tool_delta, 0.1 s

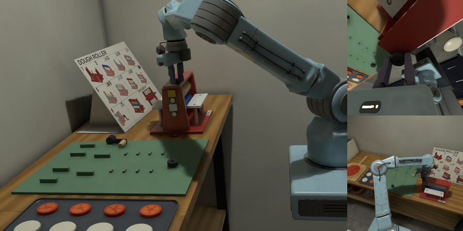R -11 285 1369, 0 100 0, 65 0 76, 28. Base. Camera 469, -3 29 96, 99 11 0

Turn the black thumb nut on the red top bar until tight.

R503501500500500474515 B500500500
